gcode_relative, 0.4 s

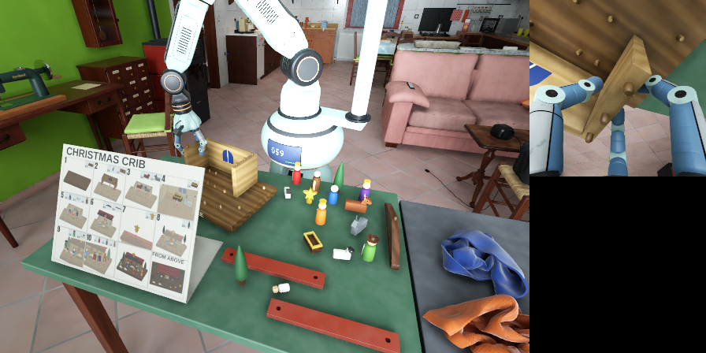R 293 -251 109, -10 9 -99, -4 -100 -9, 39, tips 0 -28 147, 24 14 147, -24 14 146. Base. Camera 899 433 559, -71 -45 -54, -54 84 0

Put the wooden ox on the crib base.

G91 G1 X0.2 Y-0.1 Z35.2 A0.0 B0.0 C0.0 S50.2
M100 (thumb) 0.0 -4.4 0.4
M100 (index) 5.2 2.9 0.3
M100 (middle) -5.5 3.1 0.1
